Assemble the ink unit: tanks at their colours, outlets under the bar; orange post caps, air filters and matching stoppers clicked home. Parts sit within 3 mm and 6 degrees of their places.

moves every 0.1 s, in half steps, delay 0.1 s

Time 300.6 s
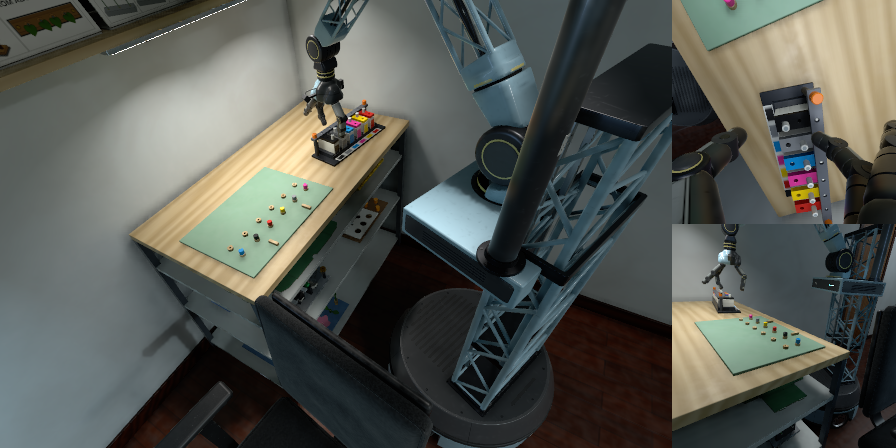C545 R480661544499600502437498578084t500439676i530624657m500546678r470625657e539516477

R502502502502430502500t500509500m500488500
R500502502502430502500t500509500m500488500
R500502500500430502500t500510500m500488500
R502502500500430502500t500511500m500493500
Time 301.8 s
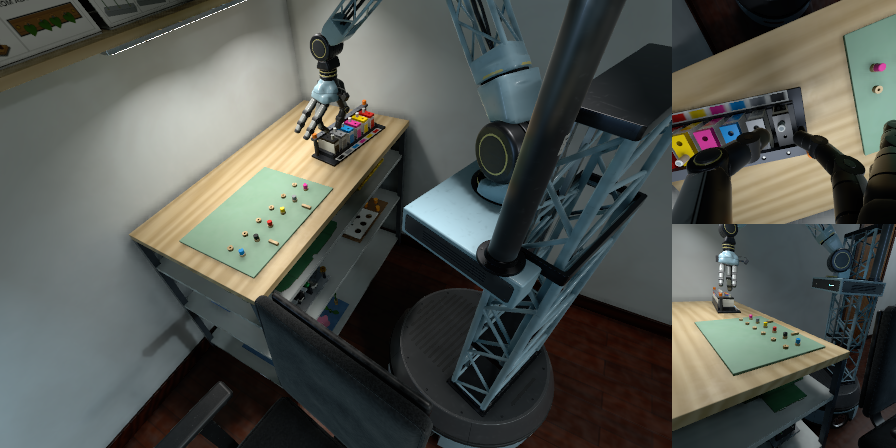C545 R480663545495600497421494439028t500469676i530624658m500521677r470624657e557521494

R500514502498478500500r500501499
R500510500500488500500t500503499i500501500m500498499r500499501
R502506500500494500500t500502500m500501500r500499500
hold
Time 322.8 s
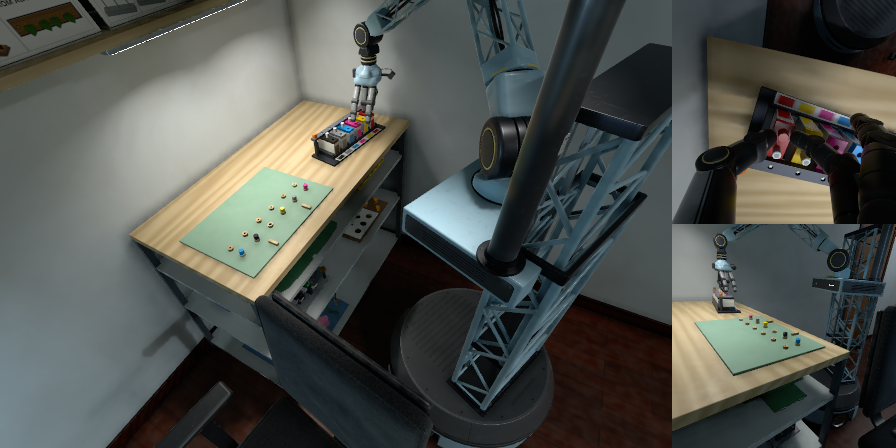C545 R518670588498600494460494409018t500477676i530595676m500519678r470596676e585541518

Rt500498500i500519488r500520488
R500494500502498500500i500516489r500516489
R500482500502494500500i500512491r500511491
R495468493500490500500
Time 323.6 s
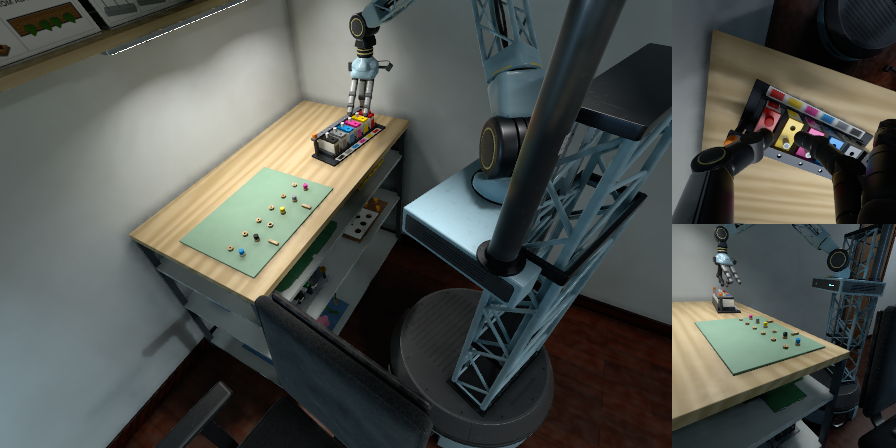C545 R513661581498600495471494404027t500474676i530621660m500524678r470624658e585536514

R437514407498498500500
R439514408498498500500
R440514406i500503497
R438514406
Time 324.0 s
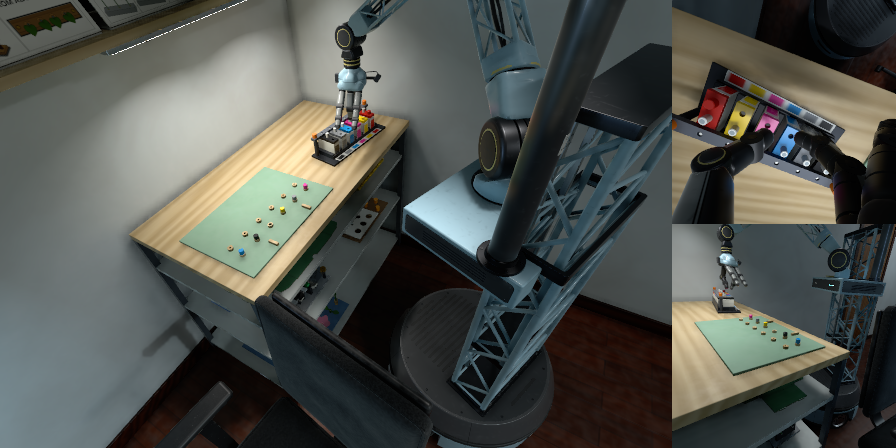C545 R501663562498600494473494404027t500474676i530622660m500524678r470624657e578530508

R438516406498498500500
R437516407e462492485
R437514407i500503497
R437514407500498502500
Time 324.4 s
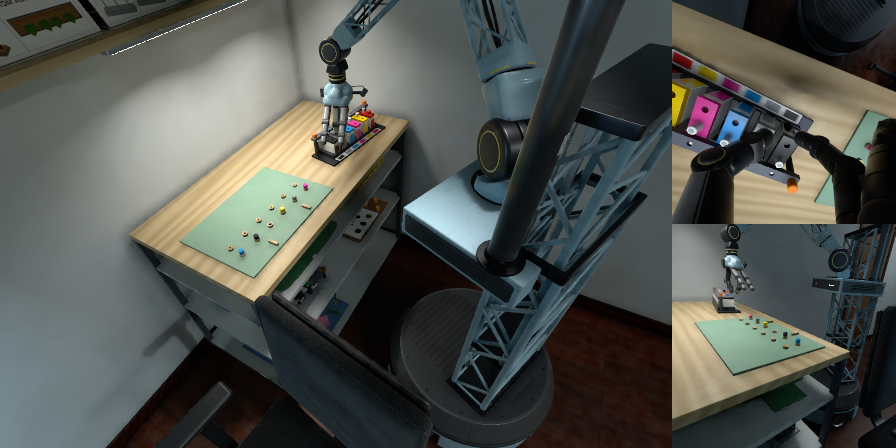C545 R487667542499600494474494404027t500474676i530621661m500524678r470624657e570527504

R438514406500496500500
R440516406i500503497
R439514408
R439514408498498502500i500503497
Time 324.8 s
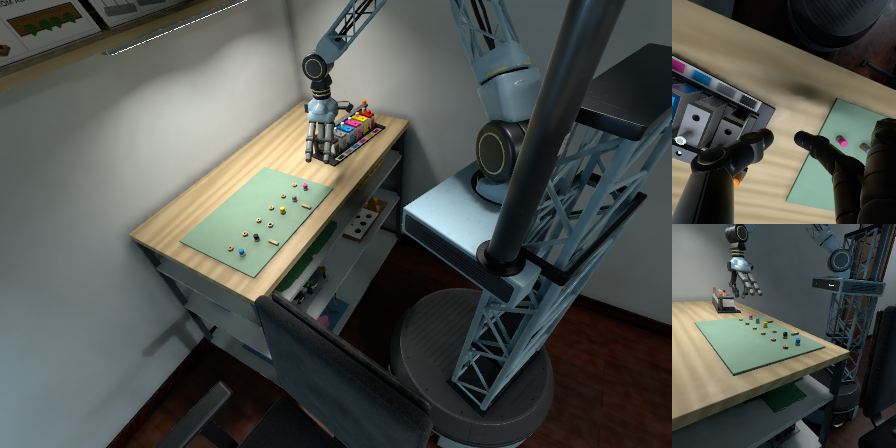C545 R474670522499600494475494403027t500474676i530619662m500524678r470624657e559525499

R438514406i500503497
R438516406500498500500i500503497
R437514407500498500500i500503497
R439514408
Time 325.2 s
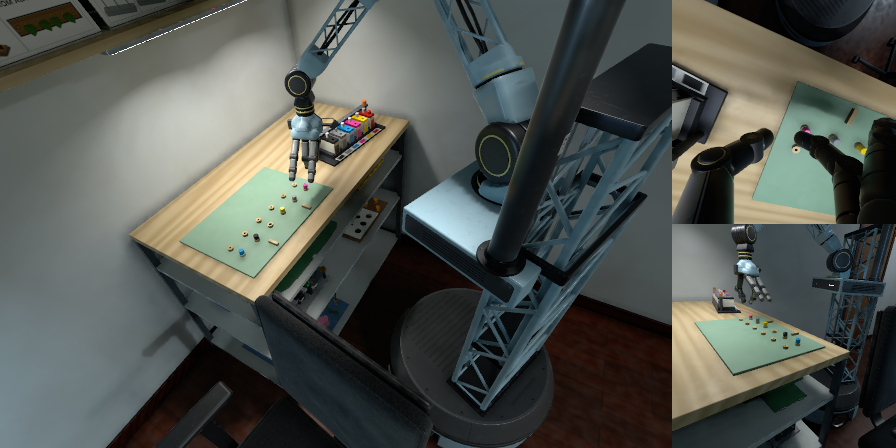C545 R461673503499600494477494403027t500474676i530617664m500524678r470624657e547525494

R439514408500498502500
R438514406500496502500
R438514406i500506495
R443516412498498500500
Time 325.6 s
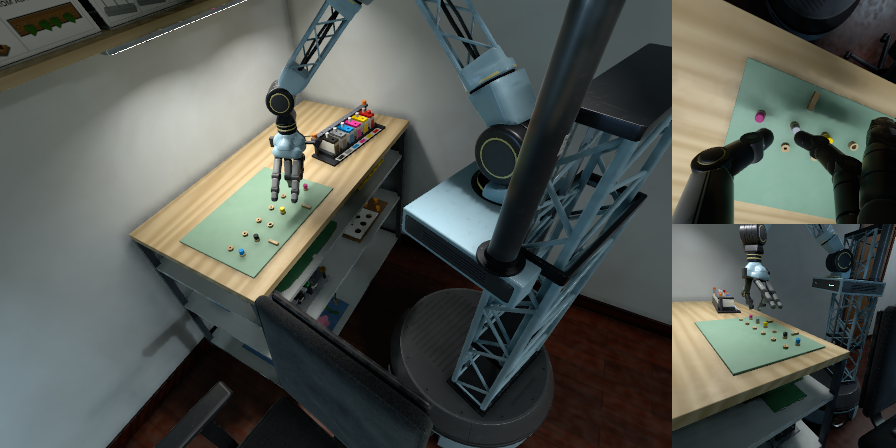C545 R448676483499600494478494403027t500474676i530616665m500524678r470624657e534526487

R451516424
R462518440500498500500i500505496
R473518459i500505496
R482516474i500505496
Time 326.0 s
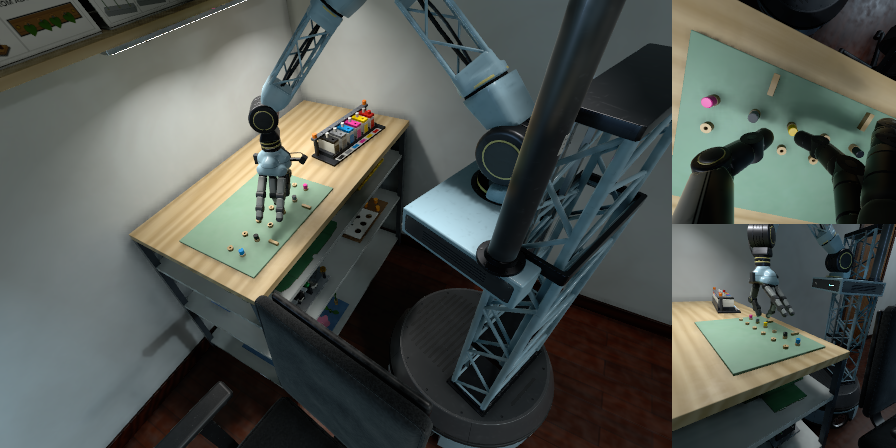C545 R438680468500600494479494402027t500474676i530620662m500524678r470624657e522530482

R490510486i500504496
R497506493
hold
hold
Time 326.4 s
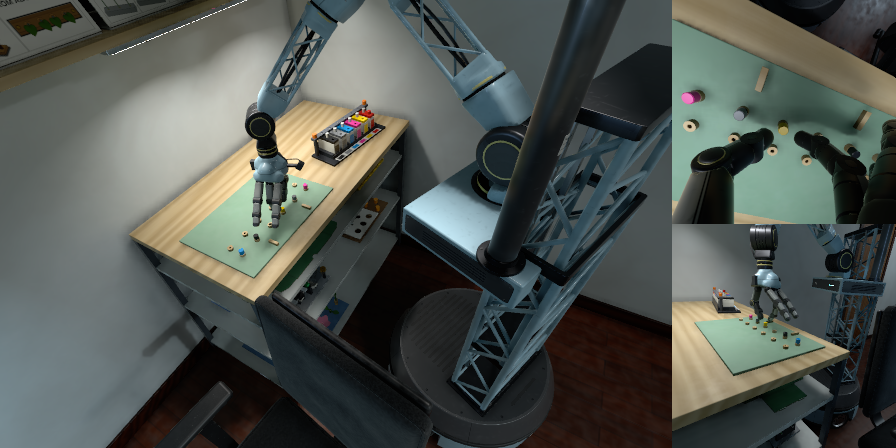C545 R436682466499600494479494402027t500474676i530624658m500524678r470624657e519532480

hold
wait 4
R500510498
R500518498t500501500m500499500
R500524500t500505500m500495500
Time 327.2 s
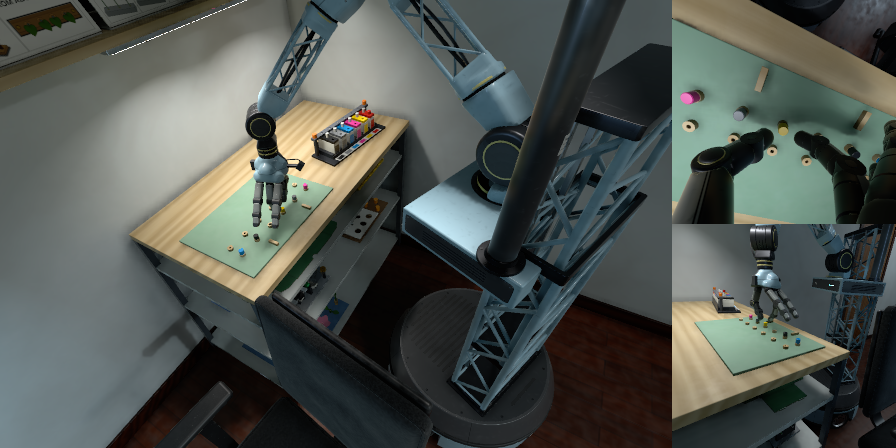C545 R436683466499600494479494402027t500474676i530624657m500524678r470624657e518532480

R502522502t500508500m500492500
R502514500t500501500m500499500
Rt500504499i500498502m500495498r500498502
Rt500501500i500501500m500499500r500501500
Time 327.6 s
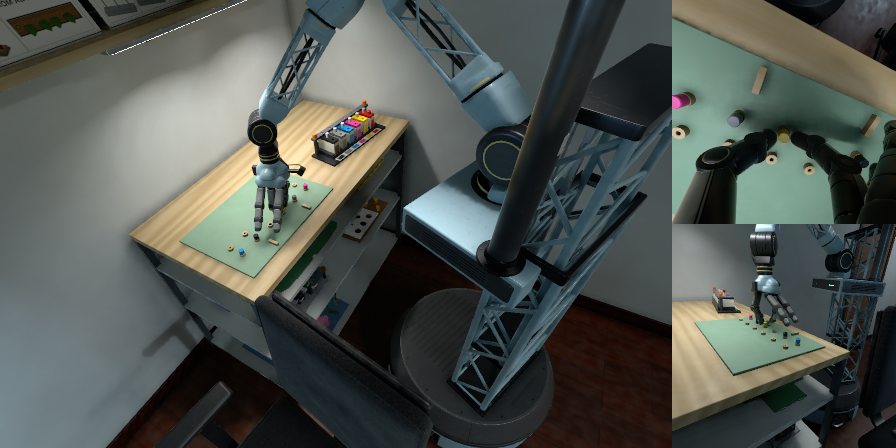C545 R437687466499600494479494402016t500479676i530624657m500519678r470624657e516534481

Rt500504500m500496500
R500498500
R500486500t500499500m500500501
R501472504t500502499i500499500m500496498r500499500
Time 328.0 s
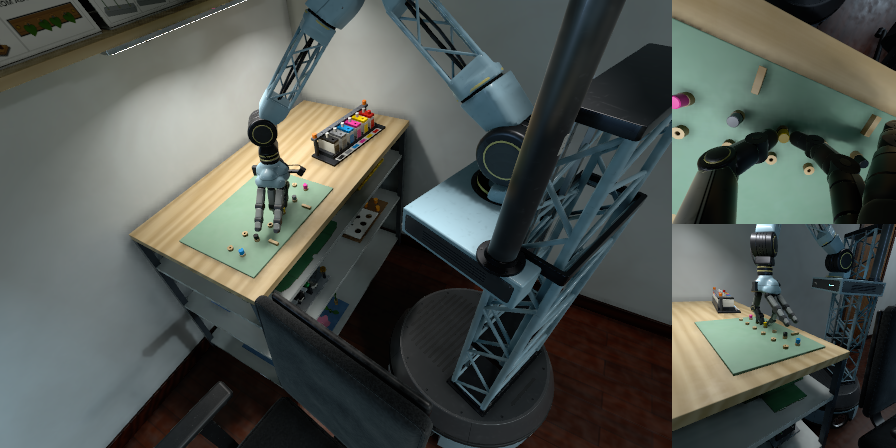C545 R437687465499600494479494402013t500480676i530624657m500517678r470624657e516534481

R511450518t500505498i500497503m500491496r500497503
R524438537t500508497i500493506m500487494r500493506
R542448562i500492506m500489496r500492507e564472528
R556470583t500508497i500491507r500491507
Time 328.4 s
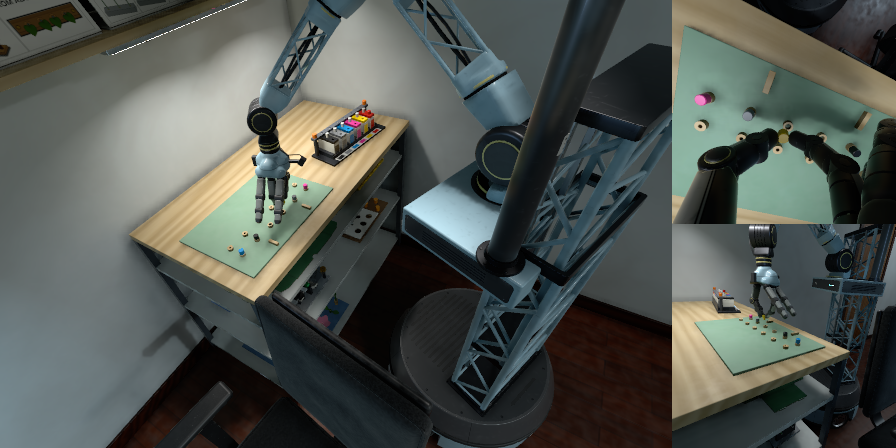C545 R439678469499600494479494402011t500481675i530620661m500516677r470620661e523529481

R562486596i500492506r500492506
R564488597i500492505r500495504
R562488594i500496503m500489496r500497502
R562488596
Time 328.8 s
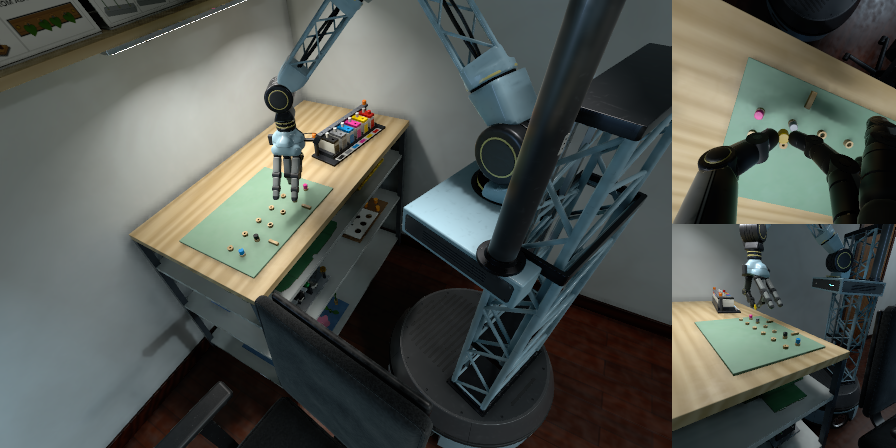C545 R451673488499600494480493402011t500481675i530610669m500516677r470610669e537525489

R562488596i500497502
R562488594i500499500r500499501
R562488594
R562488594i500499500
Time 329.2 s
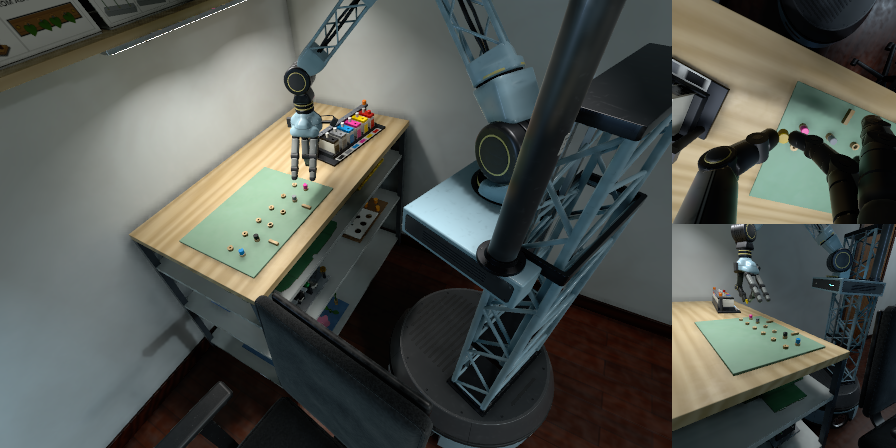C545 R464670508499600493480493402011t500481675i530606672m500516677r470609670e550525495

R564490597i500495503
R564490597
R562488596i500494503
R562488594
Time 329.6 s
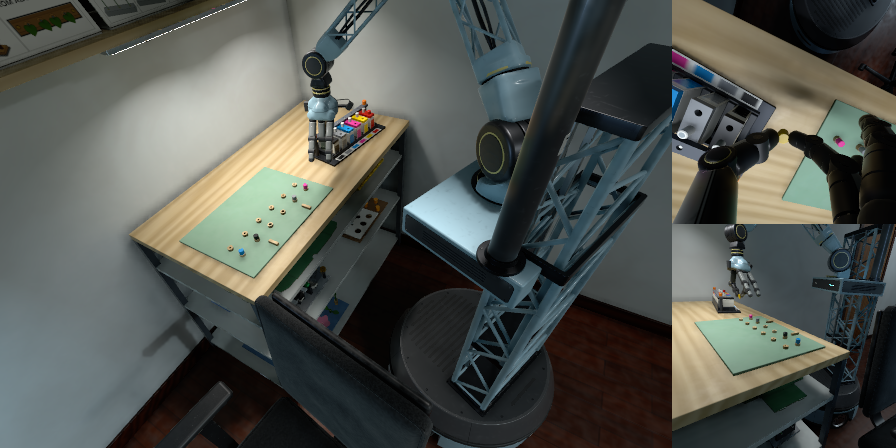C545 R477668528499600493480493402011t500481675i530603673m500516677r470606672e561525500

R562488594
R562490594i500497501
R562488594
R562488594i500497501
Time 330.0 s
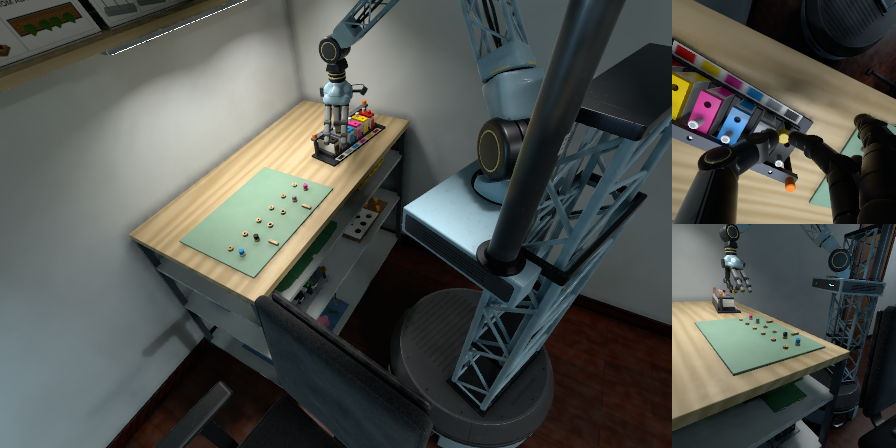C545 R490666548499600493480493402011t500481675i530599675m500516677r470606672e571528505

R562490596
R560492594
R554500583e534528526
R543510567
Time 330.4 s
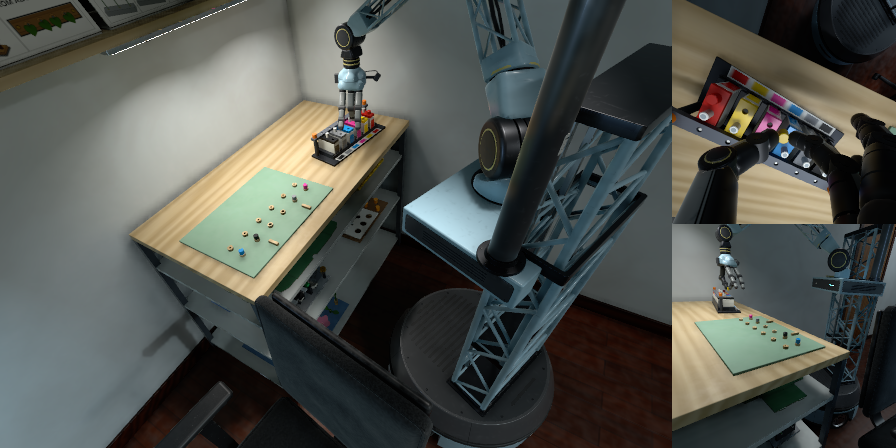C545 R504663568499600493480493402011t500481675i530595676m500516677r470606672e580532511

R528518546
R516522525
R508516512
R505510505
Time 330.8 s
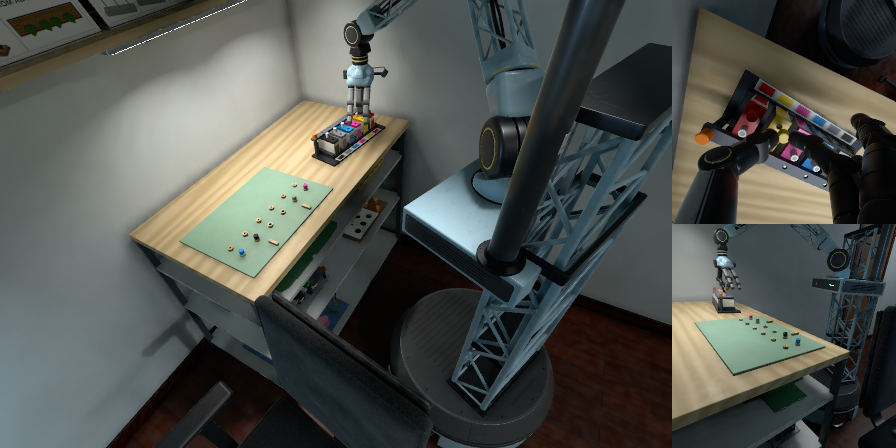C545 R510666578499600493480493402011t500481675i530595676m500516677r470606672e583538515

R502504502
hold
hold
hold
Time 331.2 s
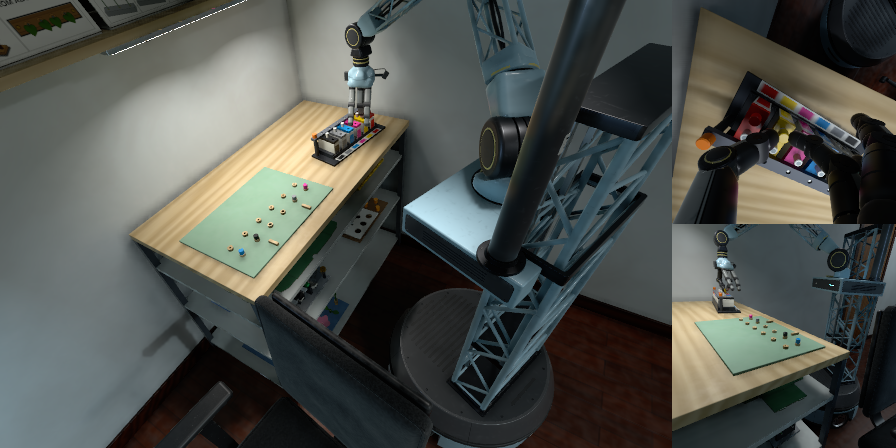C545 R511668579499600493479493402011t500481675i530595676m500516677r470606672e583539516

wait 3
R500502500
R500504500498500500500
R500504500
R498504502
R498504500
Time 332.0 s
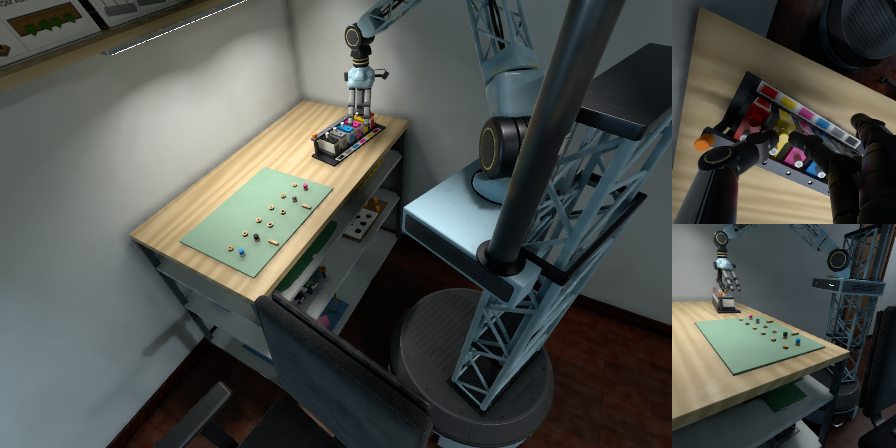C545 R511669579499600493479493402011t500481675i530595676m500516677r470606672e583539516

R498506500
R498506500
R498504500
R500502500
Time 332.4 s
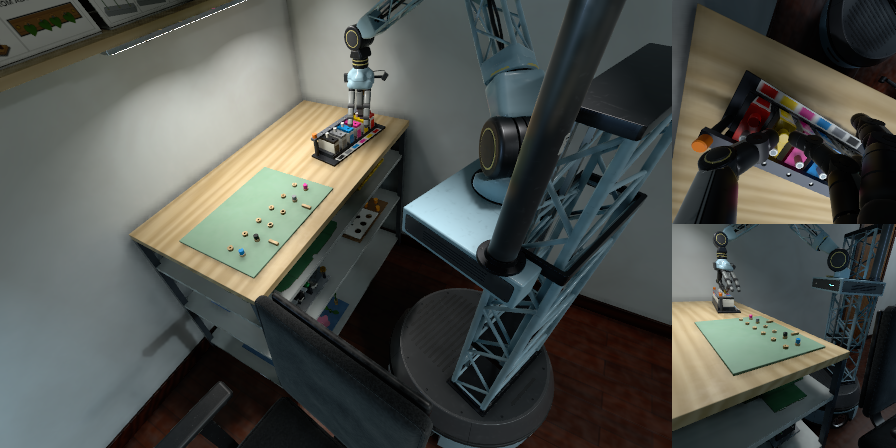C545 R510670579499600493479493402011t500481675i530595676m500516677r470606672e583540517

hold
hold
R500502500t500504499m500495498
Rt500501500m500499500r500501500
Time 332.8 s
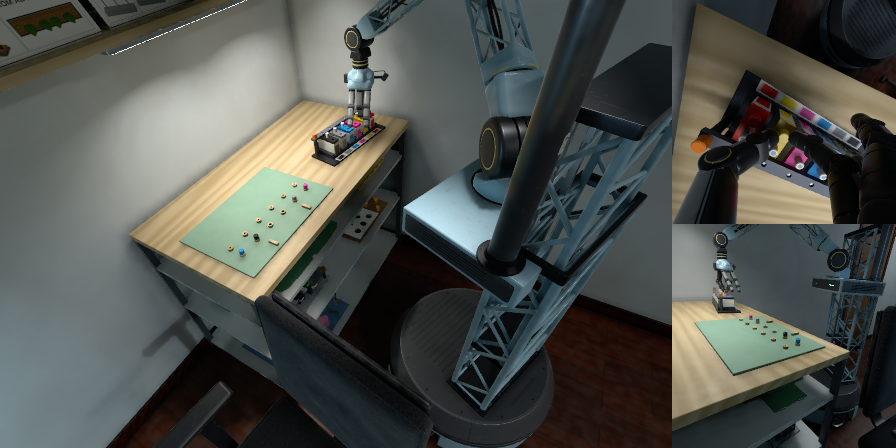C545 R510670579499600493479493402011t500481675i530595676m500516677r470606672e583540517

Rt500499500m500501500
hold
Rt500499500m500501500r500501500
Rt500498500
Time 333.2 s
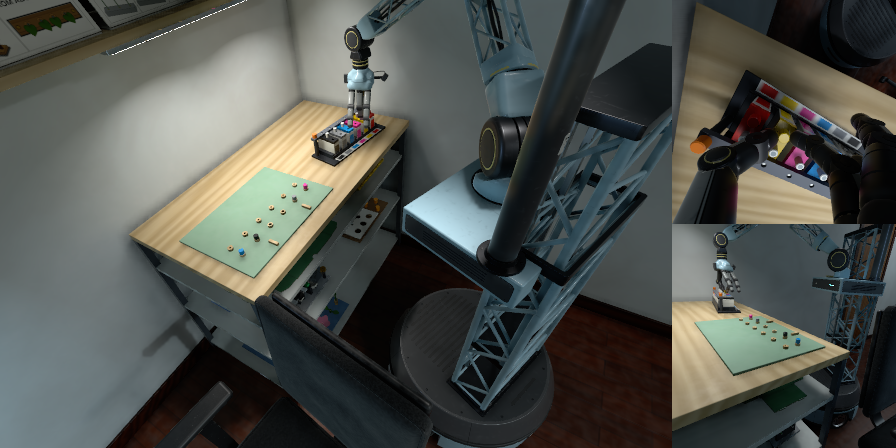C545 R510670579499600493479493402014t500480675i530595676m500517678r470606671e583540517

Rt500495500m500504500
Rr500499501
Ri500508496m500504500r500505497
Rt500498500i500518490m500503500r500511492
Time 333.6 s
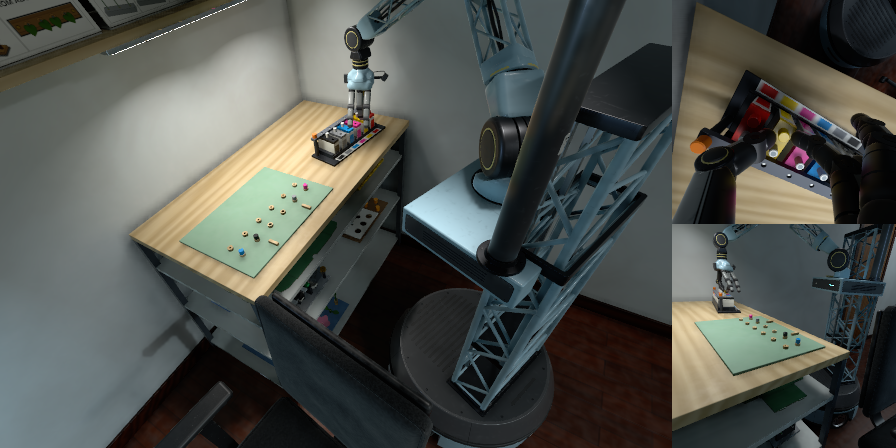C545 R510670579499600493479493402020t500477676i530595676m500520677r470607671e583540517

R500496498500502500500i500520488r500508494
R498484498500506500500t500499500i500518488m500502500r500512490
R492472486500508500500i500513490r500510492
R473472461500510500500t500499500i500509493r500510492
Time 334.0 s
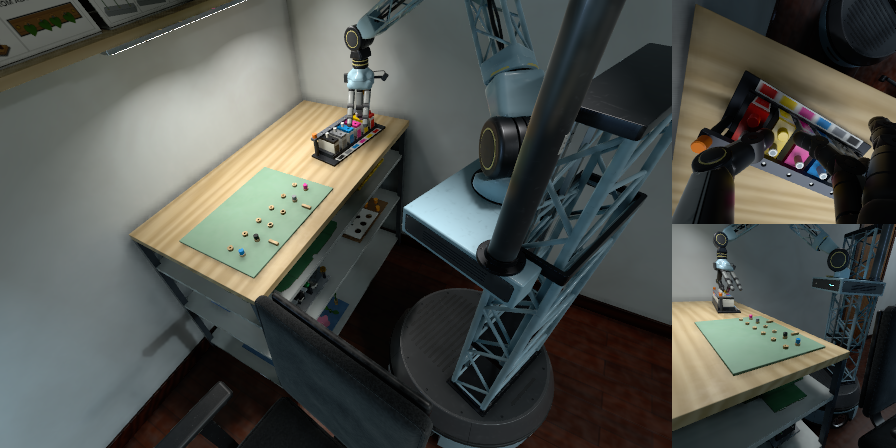C545 R510669579499600493478493403025t500475676i530615665m500523678r470613667e583540516

R455482433500508500500r500509493
R442494414500504500500i500503497
R438502406500502500500i500501499
R436506403
